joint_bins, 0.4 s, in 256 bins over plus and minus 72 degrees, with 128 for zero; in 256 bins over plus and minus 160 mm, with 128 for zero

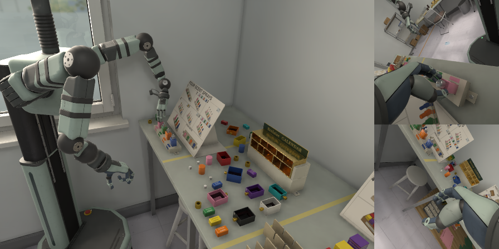R joints 118 10 -30 127 -57 18 -76, 383 -239 100, 0 -1 -100, 74 68 -1, 48, tips 13 9 105, 20 69 105, 6 70 105, -8 33 55. L joints 112 30 -29 90 -57 -32 -100, 392 354 78, -1 -1 -100, -8 100 -1, 26, tips 13 -20 104, 20 -59 105, 5 -58 105, -9 -34 55. Torso joints 817. Base. Camera 710 -904 708, -11 88 -46, 99 14 2

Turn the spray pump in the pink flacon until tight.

128 128 128 128 128 128 128 153 128 128 128 128 128 128 128 128 128 128 128 128 128 127 128 128 128 128 128 43 128 127 128 128 134 128 128 133 128 128 128 128 128 128 128 128
